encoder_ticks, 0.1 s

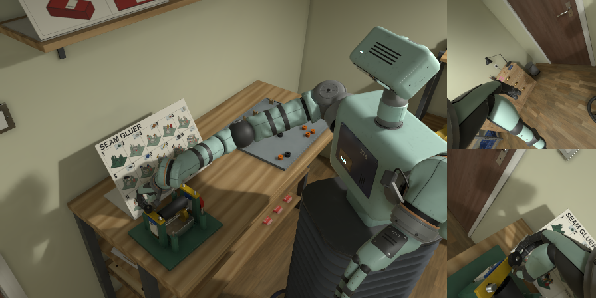R joints 70 20 -44 53 56 -108 114, 658 -160 158, 0 0 -100, 72 -69 0, 21, tips 9 24 104, 21 59 105, 5 57 105. L joints 116 119 -71 128 136 -115 91, 318 392 475, 0 0 -100, -94 -34 0, 81, tips 13 10 103, 18 -89 104, 3 -90 105. Torso joints 310. Base. Camera 608 659 992, -18 -77 -61, -97 23 0
2845,2279,1543,2656,2682,816,3346,21,9,24,104,21,59,105,5,57,105,3369,3406,1245,3503,3600,740,3089,81,13,10,103,18,-89,104,3,-90,105,310,0,0,2048

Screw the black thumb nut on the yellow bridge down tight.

2846,2278,1542,2651,2680,818,3346,30,11,17,104,20,64,105,5,62,105,3369,3406,1245,3503,3600,740,3089,81,13,10,103,18,-89,104,3,-90,105,310,0,0,2048
